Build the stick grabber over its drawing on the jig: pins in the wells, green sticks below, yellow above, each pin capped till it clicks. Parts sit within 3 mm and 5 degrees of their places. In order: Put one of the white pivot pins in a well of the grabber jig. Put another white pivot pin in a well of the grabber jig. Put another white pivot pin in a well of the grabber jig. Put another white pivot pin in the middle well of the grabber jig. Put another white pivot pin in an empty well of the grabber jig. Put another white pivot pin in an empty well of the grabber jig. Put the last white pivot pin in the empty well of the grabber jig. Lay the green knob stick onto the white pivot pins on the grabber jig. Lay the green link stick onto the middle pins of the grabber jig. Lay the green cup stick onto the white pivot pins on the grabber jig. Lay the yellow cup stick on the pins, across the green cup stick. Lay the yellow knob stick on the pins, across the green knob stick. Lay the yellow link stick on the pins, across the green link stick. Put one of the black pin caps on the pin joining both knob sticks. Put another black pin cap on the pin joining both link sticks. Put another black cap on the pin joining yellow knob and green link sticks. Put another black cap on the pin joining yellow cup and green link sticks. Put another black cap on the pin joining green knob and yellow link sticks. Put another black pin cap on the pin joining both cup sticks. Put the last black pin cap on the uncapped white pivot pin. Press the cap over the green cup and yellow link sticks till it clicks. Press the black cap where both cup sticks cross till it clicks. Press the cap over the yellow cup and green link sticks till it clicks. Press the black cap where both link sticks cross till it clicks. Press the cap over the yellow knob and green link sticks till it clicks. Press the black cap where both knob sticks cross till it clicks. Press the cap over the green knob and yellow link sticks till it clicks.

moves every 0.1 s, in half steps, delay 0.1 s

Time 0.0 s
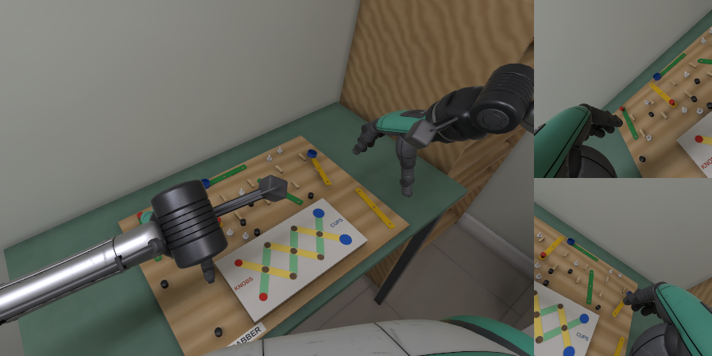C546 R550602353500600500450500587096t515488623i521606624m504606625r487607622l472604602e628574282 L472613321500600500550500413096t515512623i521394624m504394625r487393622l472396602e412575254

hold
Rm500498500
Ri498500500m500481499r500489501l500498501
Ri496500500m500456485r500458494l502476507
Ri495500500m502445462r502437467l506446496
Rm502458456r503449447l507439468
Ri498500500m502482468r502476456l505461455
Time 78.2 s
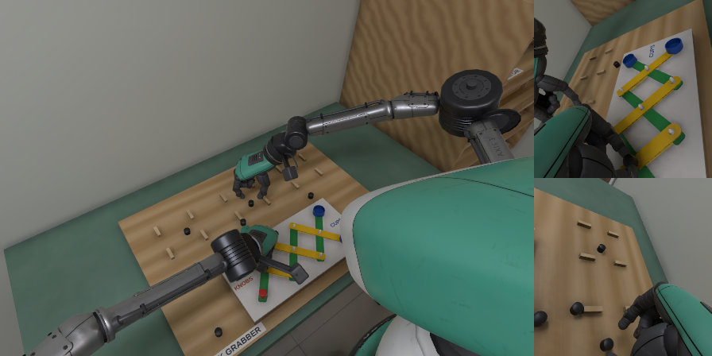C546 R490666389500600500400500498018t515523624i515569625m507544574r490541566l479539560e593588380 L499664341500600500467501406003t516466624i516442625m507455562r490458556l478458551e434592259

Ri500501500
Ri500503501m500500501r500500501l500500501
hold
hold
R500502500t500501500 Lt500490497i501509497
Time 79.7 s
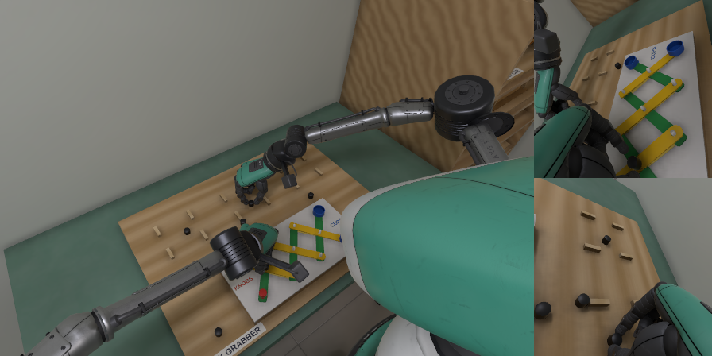C546 R490672389500600500400500498004t515532625i516559626m507544574r490540566l479539560e592591381 L499662341500600500467501406014t515474624i515433625m507456565r490459559l478460553e434591259

Rt502513496i501490496 L467478455500520500500i500499500m499500505r500500502l501502503
R502496496m500500497r500500497l501500497 L454492432499532502500m499500505r500500502
R508488486t501508498i501493498m500500497r500500497l501501498 L442502418500538500500r500500502l501501503
R518476473t501504499i501496499m500500497l501501498 L440510413498540499500m500500502r500500502
R532460453m500500497r500500497l500500498e540470494 L440526413498540499500m500499502r500500502
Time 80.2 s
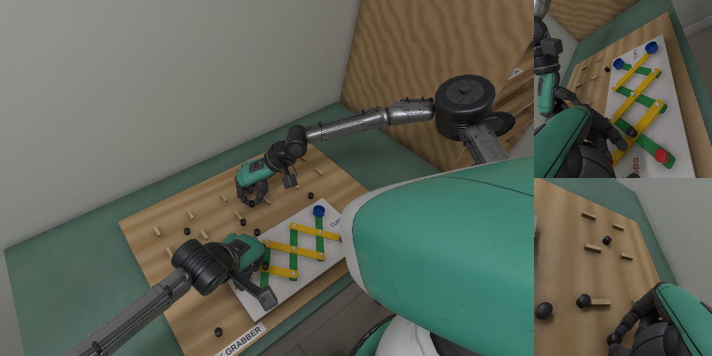C546 R492670388500600500400500498002t515534624i516558625m507544570r491540562l479540556e594589381 L488658325500600501445501416017t515475624i515430626m506457573r490459563l479462558e433595231

R544448434501500498500m500500497r499501498l500500498e560474492 L445540417498540499500r500500502l500499501
R552446427t501506499i501494498e568486490 L455540434498532499500
R553452425t501507498i501493497m500500498r500501498l500501499e565486487 L469530456497522501500
R553468423t501508498i501492498m500501498r500501498l500501498e557486486 L485516478
R553488423t501510497i501492497m500500497r500501498e549494487 L494508493
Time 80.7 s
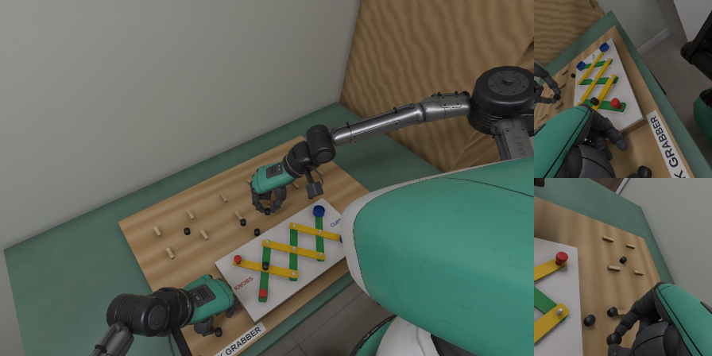C546 R504658371500600502400500498002t515534624i516558625m507544566r490541559l479541553e610583378 L477666309500600501425501434017t515475624i515430626m506456574r490459566l479461559e437601215

R551504424t501510497i501490497m500501498r500501498e545512491 L498500499500500500500
R549514428t501511497m500500498l500500499e544528495 L500500500
R538518443r500501498
R525518463
R512512481
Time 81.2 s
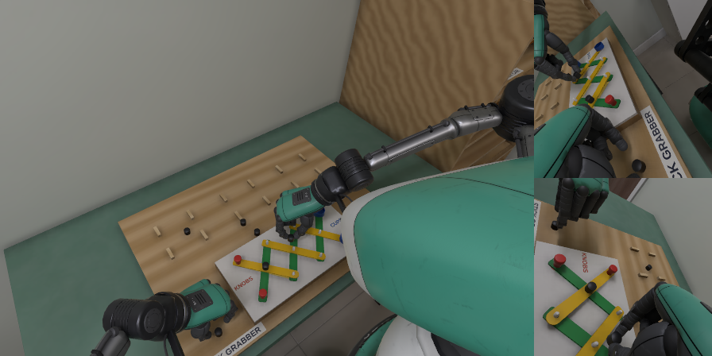C546 R516660354500600502400500498001t516535624i516558625m507545563r490542557l478541551e618587376 L477666308500600501425500434017t515475624i515430626m506456574r490459566l479461559e437601215

Rt501506498i501493498
Rt501503499i501496499m500500501r500500501
Rm500500502r500500502l501500501
Rm500500503l501500502 L501502498t500497500i500504500
R499500502r500499502 L501514498t500495500i500506500
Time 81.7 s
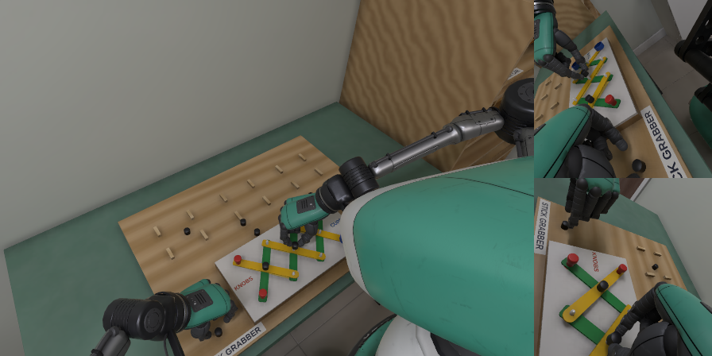C546 R517661352501600501400501498003t516534624i516558626m507545564r490542557l478541552e619588376 L477666308500600501425500434017t515475624i515430626m506456574r490459566l479461559e437601215

R498504504 L500526500i500506500
R498508504 L498526499t500496500i500506500
R499512502 L501518498t500496500i501506500
R500512500 L500508500t500496500i501506500
R501510498 Lt500496500i501506500
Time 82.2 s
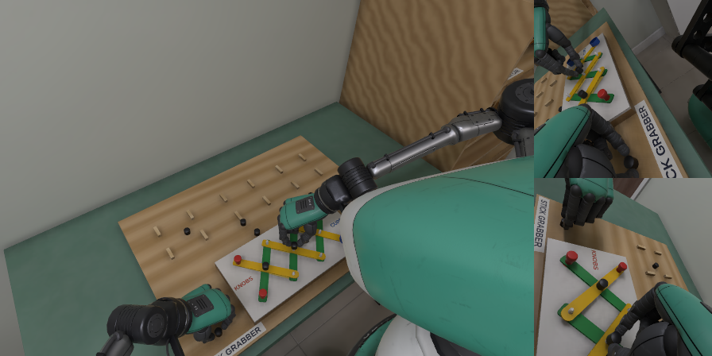C546 R517663353501600501400501498003t516534624i516558626m507545566r490542559l479541553e619589376 L477671308500600500425500434007t515469624i515438626m506456574r490459566l479461559e437602216

R500504500499500502500 Lt500499500i500502500
Lt500495499i500506498m500500499
Lt501491497i501510496m500500497r500500497l500500498
Lt501488496i502512495l501500497
Li502510496m500500497
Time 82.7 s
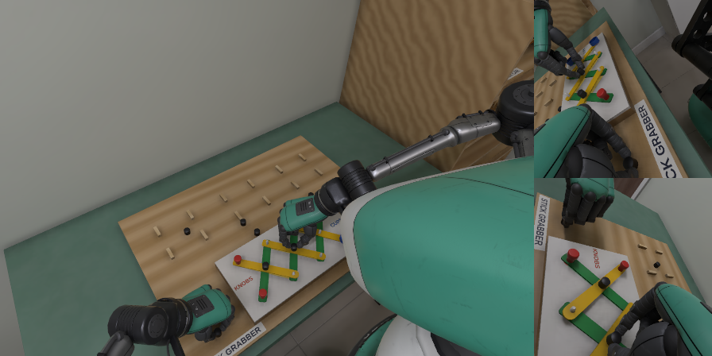C546 R517664352500600501400500498003t516534624i516558626m507545566r490542559l479541553e619590376 L477671308500600500425500434004t515468624i516443625m506456573r490459564l479461558e436602216

Lt501487496i502511496m500500497r500500497l501499497
Rt500503499i500497499 Lm500500497
R501502498t500501500i500499500 Lm500500497r499500497l500500498
Rt500499500i500501500 L502498501t502490497i501510497m500500497r499500497l500500498
Rt500499500i500501500 L509490510499496502500t502489497m500500497l500500498
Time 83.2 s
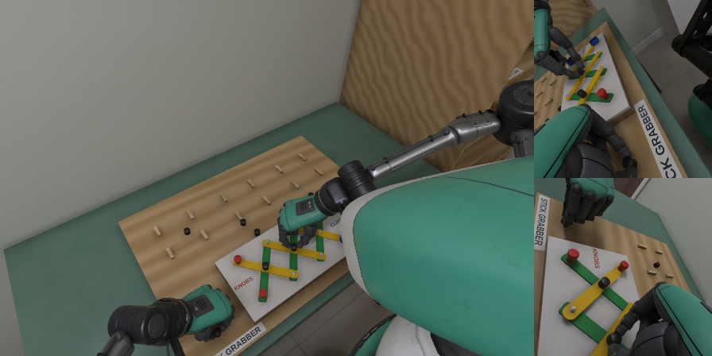C546 R517664352500600501400500498003t516533624i516559626m507545566r490542559l479541553e619590376 L477671308500600500425500434003t514467624i516443625m506456569r490459561l479460555e436602216

Rt500498500i500502500 L521478522499492502500t503489497m500500497r500499497l500499498
R502498501t500498500i500503500 L537460540500486500500m500500497l500499498e485476539
R502494501t500494500i499507500m500500501r500500501l500500501 L551446553500480500500e482466560
R500486500t500493500i499509500m500498504r500499504l500498503e502492496 L558444558500476500500t502488497m500499497r500499499l500499499e485458574
R499476502i499507500m500499505r500499505e504486495 L560452557501474498500i502511497
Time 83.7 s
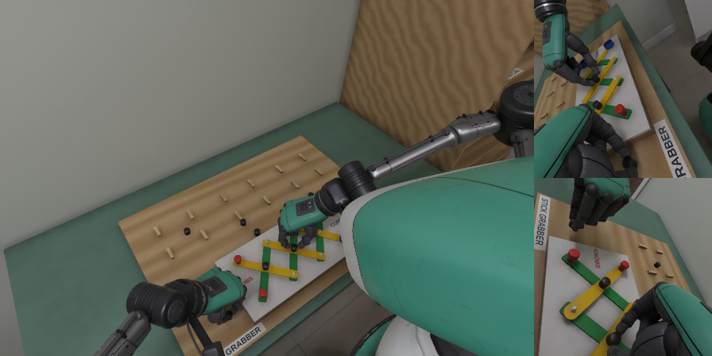C546 R517664352500600501400500498009t516530624i516563626m507545566r490542559l479541553e619590376 L484664316499600500432500427003t515467624i516443625m506455565r490459557l478459552e434598225

R491462505500494500500m499499505r500499505l500499502 L562468553503474499500i502511496r500499499
R482458512500486500500r500500502l500500502 L565486546502474501500i502512496r500499499
R459476528501470498500m500500502r500500502 L567496542500474500500
R438502543501456498500m500500502l500500502 L566500540501474498500
R423532551498450499500l500500502 L565508535501474498500
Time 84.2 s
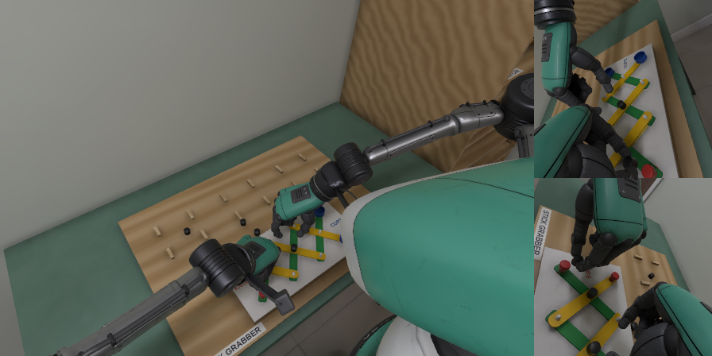C546 R513656355501600501401501487017t515524624i515570626m506543572r491540565l478539557e616586376 L500657329499600500450499414004t515467624i516443626m506454562r490458556l478458551e433588248

R423548551499448502500 L563514530501476498500
R441544540499458502500 L551518522501482498500
R463532525499472502500 L536516513503488499500
R482516512501486503500 L518508504502492501500
L507502499
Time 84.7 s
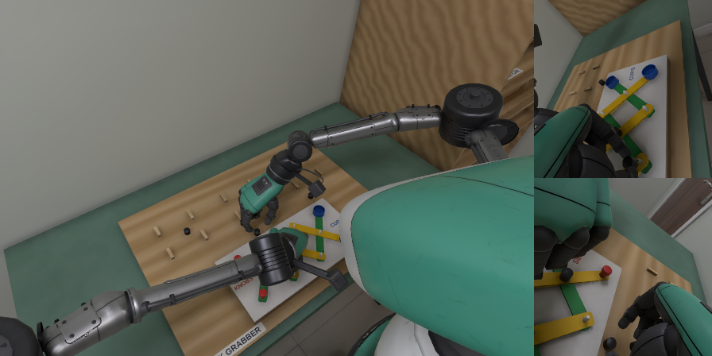C546 R495666366501600499414500449017t515524624i515570626m506543574r490540566l478539559e596597382 L515661337500600500466500406004t515467624i516443626m506454562r490457556l478458551e437590270

hold
hold
R500514500t500502500i500495499 L499502502501500498500
R501526498t499505500i500493499e493504501 L498506504e501498498
R501528498i500494500 L499510502
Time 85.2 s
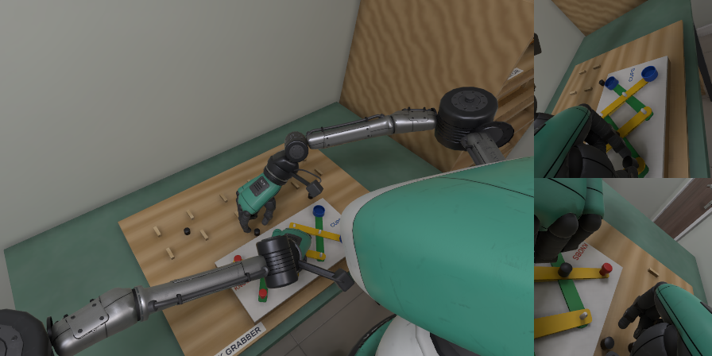C546 R495668366500600500414500448015t515525624i515568625m506543574r490540566l478539559e595597382 L515661337500600501467501405004t515467624i516443626m506454562r490457556l478458551e437590270

R501520498t500504500i500496500 L500512500
Rt500504500i500496500 L500512500
Rt500504500i500495500 L500510500
Rt500504500i500495500
Rt500504500i501495500
